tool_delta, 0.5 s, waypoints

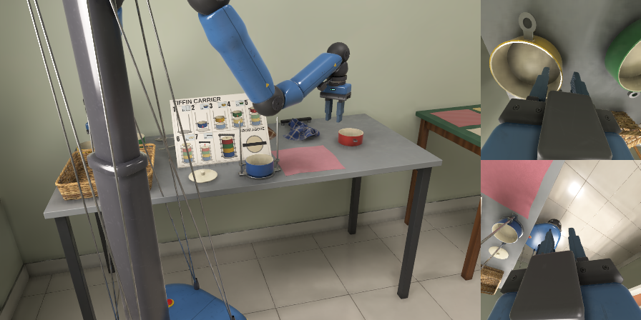R 317 448 1315, 0 100 0, 81 0 -58, 30. L -688 674 1691, 0 100 0, 100 0 9, 45. Base. Camera 715, -2 42 91, 100 4 0

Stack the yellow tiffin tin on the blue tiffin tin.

R500500500 L501500506500500500460 B500500500
